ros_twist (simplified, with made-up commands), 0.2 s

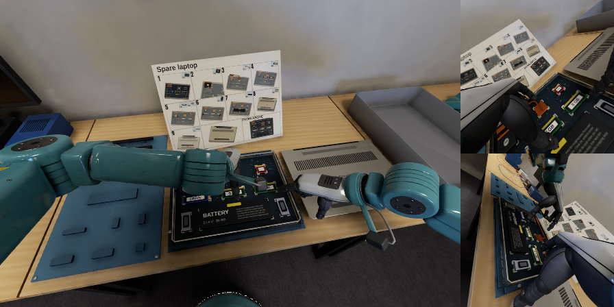R 399 -165 75, 7 11 -99, 54 83 13, 70, tips 15 -11 123, 15 104 124, 6 43 75. L 451 -4 92, 0 -21 -98, -100 0 0, 59, tips 15 4 124, 15 -97 125, 6 -43 74. Base. Camera 180 3 529, 63 3 -77, 4 -100 0

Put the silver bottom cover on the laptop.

right_twist: {linear: {x: 0.071, y: -0.147, z: 0.029}, angular: {x: -0.07, y: 0.03, z: -0.47}}
right_gripper: {position: 0.067}
right_thumb: {thumb_x: 0.000, thumb_y: 0.000, thumb_z: 0.000}
right_index: {index_x: 0.000, index_y: 0.000, index_z: 0.000}
right_middle: {middle_x: 0.000, middle_y: 0.000, middle_z: 0.000}
left_twist: {linear: {x: 0.000, y: 0.000, z: 0.000}, angular: {x: 0.00, y: 0.00, z: 0.00}}
left_gripper: {position: 0.059}
left_thumb: {thumb_x: 0.000, thumb_y: 0.000, thumb_z: 0.000}
left_index: {index_x: 0.000, index_y: 0.000, index_z: 0.000}
left_middle: {middle_x: 0.000, middle_y: 0.000, middle_z: 0.000}
cmd_vel: {linear: {x: 0.000, y: 0.000}, angular: {z: 0.00}}
